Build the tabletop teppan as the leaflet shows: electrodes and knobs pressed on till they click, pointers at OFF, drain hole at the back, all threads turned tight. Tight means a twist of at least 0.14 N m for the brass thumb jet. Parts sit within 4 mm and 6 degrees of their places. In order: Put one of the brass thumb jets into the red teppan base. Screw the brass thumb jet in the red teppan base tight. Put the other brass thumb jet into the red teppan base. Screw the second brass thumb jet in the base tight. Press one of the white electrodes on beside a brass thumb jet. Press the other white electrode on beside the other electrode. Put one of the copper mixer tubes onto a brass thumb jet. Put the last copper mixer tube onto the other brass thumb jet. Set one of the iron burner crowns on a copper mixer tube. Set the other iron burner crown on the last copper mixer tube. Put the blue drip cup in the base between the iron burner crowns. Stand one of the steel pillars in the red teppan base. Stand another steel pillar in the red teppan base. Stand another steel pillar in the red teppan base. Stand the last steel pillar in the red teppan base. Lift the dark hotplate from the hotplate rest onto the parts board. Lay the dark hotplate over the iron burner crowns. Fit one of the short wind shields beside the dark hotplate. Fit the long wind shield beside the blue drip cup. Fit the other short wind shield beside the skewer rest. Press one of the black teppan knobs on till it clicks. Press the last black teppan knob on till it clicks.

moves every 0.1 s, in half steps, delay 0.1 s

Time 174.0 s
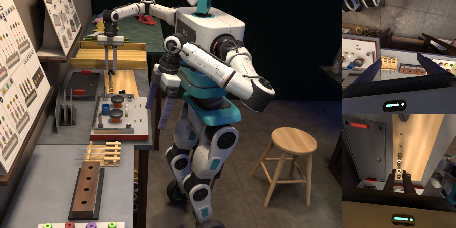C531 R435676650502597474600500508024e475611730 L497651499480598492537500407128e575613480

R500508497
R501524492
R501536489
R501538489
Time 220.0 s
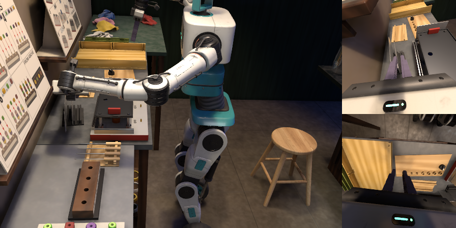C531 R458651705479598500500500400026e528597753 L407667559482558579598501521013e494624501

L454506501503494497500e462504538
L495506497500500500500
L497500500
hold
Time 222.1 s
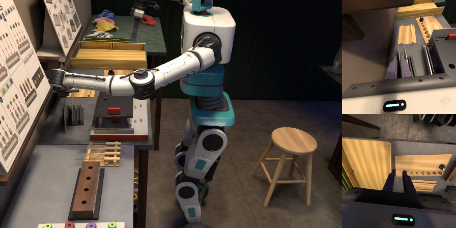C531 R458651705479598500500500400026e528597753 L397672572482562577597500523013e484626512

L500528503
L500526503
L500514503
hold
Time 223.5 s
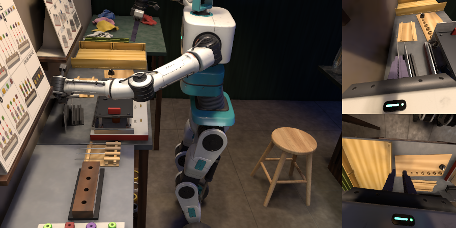C531 R457651705479598500500500400026e528597753 L397677573481562576597501523003e484628512

L501458502
L501456502e499474493
L500440500
L502420499
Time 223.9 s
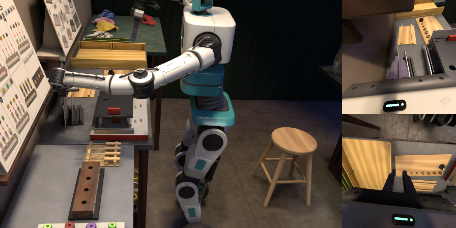C531 R458651705479598500500500400026e528597753 L397667573482562576597500523003e484623510

R501500502 L512408498500502500500
L524408498503504500500
L550426498503506500500
L572454496504510502500
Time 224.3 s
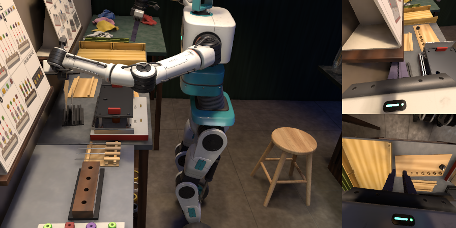C531 R458651705480598500500500400026e528597753 L403648573483562577598500521003e488616505

L584496496506512501500e557502446
L589532495507512499500
L584552496504512499500
L577558497503512500500
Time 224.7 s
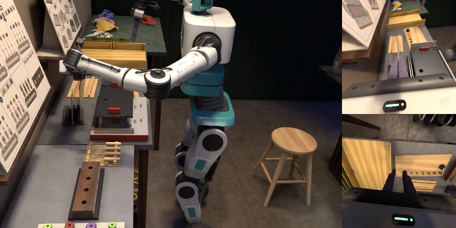C531 R458651705479598500500500400026e528597753 L422653572489559580599500513003e500618494

L557554498503508500500
L533544497502504499500
L514524499
hold
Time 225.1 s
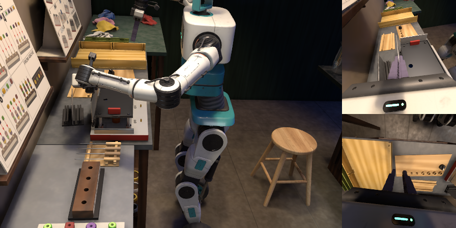C531 R458651705479598500500500400026e528597753 L431662572493558581600500509003e506622491

hold
L502506499501500502500
L500512497
L500518497
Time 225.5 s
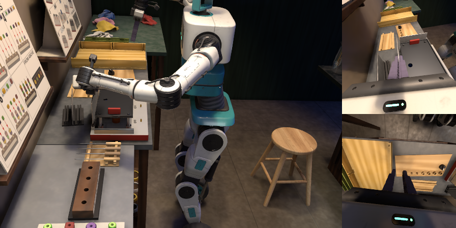C531 R458651705479598500500500400026e528597753 L431664571492557582600501509003e507622491

L500522500
L501518494
L501510492
L500510497496500498500
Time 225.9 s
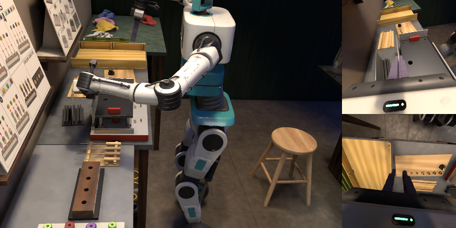C531 R458651705479598500500500400026e528597753 L431667570493557582600500509003e507624491

L498514504492500499500
R500500500 L499516506493500501500
L499514506496500501500
L500508503
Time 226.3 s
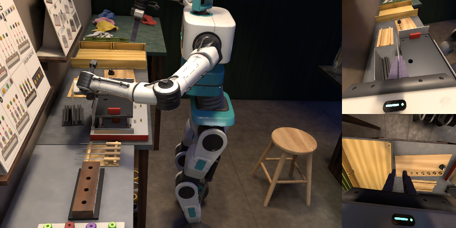C531 R458651705479598500500500400026e528597753 L431671571493561579600500509003e506624492

hold
hold
L500502500500500500517
hold
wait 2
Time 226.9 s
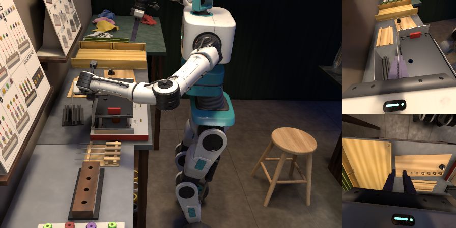C531 R458651705479598500500500400026e528597753 L431671572493562578600500508003e506624492

hold
hold
L503494500
L501478502
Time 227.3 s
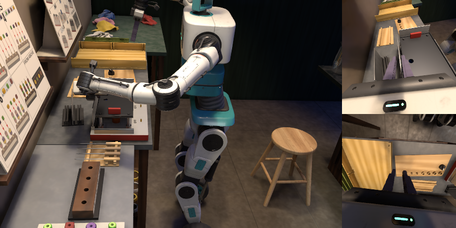C531 R458651705479598500500500400026e528597753 L431671572493562578600500509019e506624492

L501464502
L500462500
L496460498499508508500
L493456495497524525500
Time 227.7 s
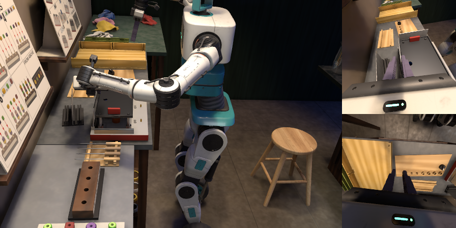C531 R458651705479598500500500400026e528597753 L431662571493562578600503506020e505621491

L491462495494538541494e485484507
L489478493492546550500e482488509
L488490492491550556500e483500511
L485500491491550559500
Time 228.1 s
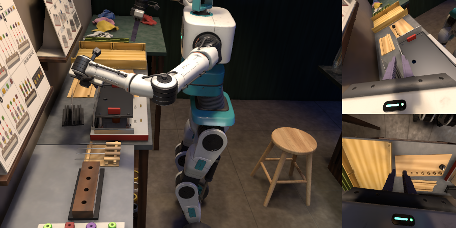C531 R458651705479598500500500400026e528597753 L429657570496564577592533478013e502620493

L487506493491550559500
L488506492489552557500
L487506490489552557500
L487508490491552559500
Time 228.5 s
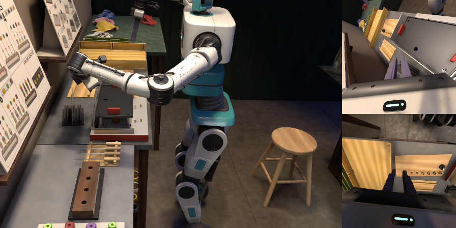C531 R458651705479598500500500400026e528597753 L426658568496568573553563444014e499621495

L485510491491552559500
L485510491489552557500
L484512493489550557500
L484512493491550559500e498502501
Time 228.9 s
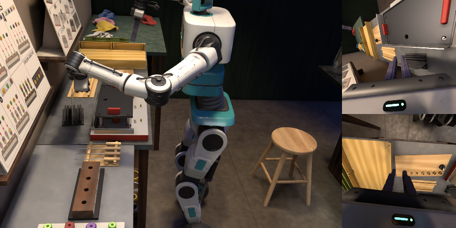C531 R458651705479598500500500400026e528597753 L423660566494571570496570429014e498623497

L484512493491552559500
L481510492489552557500
L478512495489552557500
L478512495491552559500
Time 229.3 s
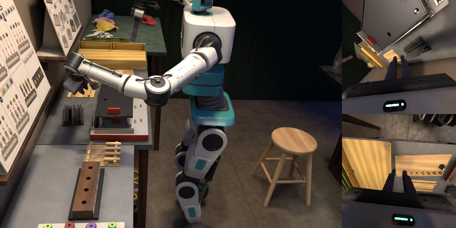C531 R458651705479598500500500400026e528597753 L419662565490572568441551437014e497625498

L473516496491550559500
L468516498491550559500
L463518502490544549500
L459518507493530533500
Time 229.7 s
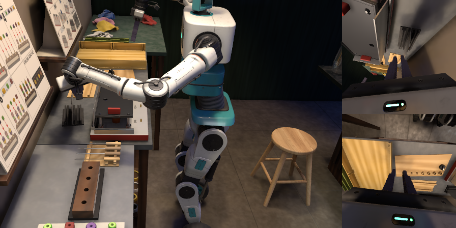C531 R458651705479598500500500400026e528597753 L412666564484571568407513465014e494628501

L468514508498516520500
L485506504499506508500
hold
hold
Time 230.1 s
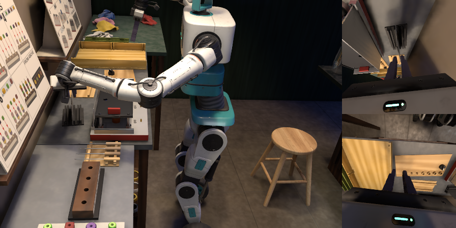C531 R458651705479598500500500400026e528597753 L407668565483571569403500476014e491629504

hold
hold
L500500497
hold
hold
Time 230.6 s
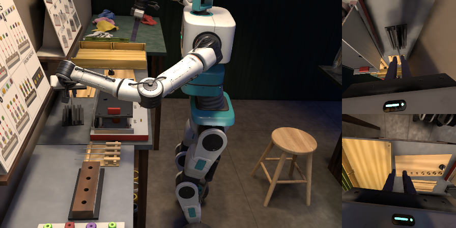C531 R458651705479598500500500400026e528597753 L407668565483571568403500476014e492629504

hold
L496514514e497498503
L494526528
L492530535
L492532532
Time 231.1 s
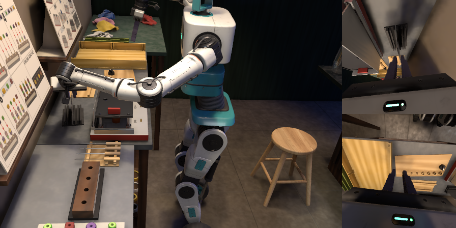C531 R458651705479598500500500400026e528597753 L406672569483571568403500476014e490630506

L494528528
L493524523
L496516514
hold
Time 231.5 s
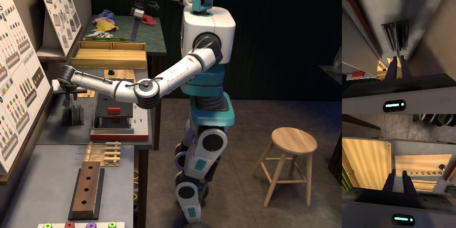C531 R458651705479598500500500400026e528597753 L404678575483571568403500476014e489633509

hold
L500498500500498500487
hold
hold
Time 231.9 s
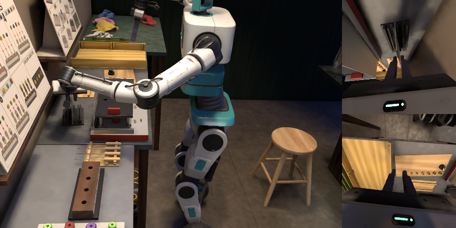C531 R458651705479598500500500400026e528597753 L405678575483571568403500475014e489633509

hold
hold
L503500500500500500500
hold
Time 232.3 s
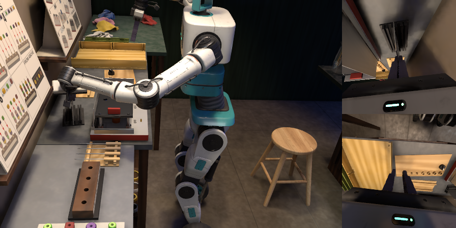C531 R458651705479598500500500400026e528597753 L404678575482571568403500475002e489633509

hold
L500486500
L500470500
L501460502
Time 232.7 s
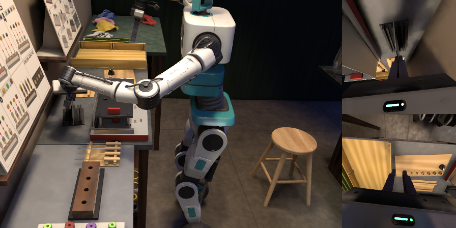C531 R458651705479598500500500400026e528597753 L404676575482571568403500475002e489632508

L507460502
L531458501
L558452502
L562436504
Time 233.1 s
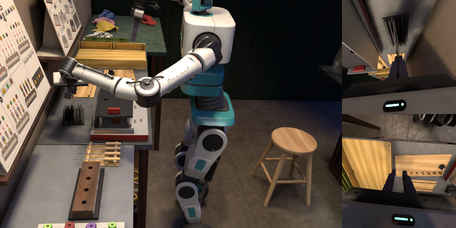C531 R458651705480598500500500400026e528597753 L409667575482571568403500475002e493629503

L551418506e522466470
L532406505
L520404502
L508418501
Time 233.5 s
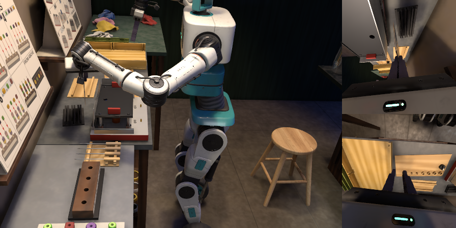C531 R458651705479598500500500400026e528597753 L419649576482571568403500475002e495622498

L501440502
L498468501
hold
hold
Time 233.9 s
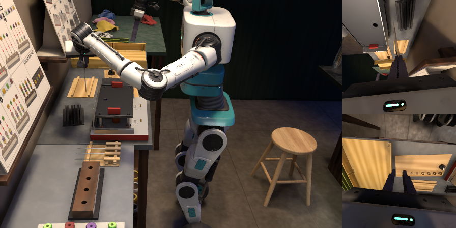C531 R458651705479598500500500400026e528597753 L420638576482571568403500475002e494619499

hold
hold
B500500501
B500500508
B500500521
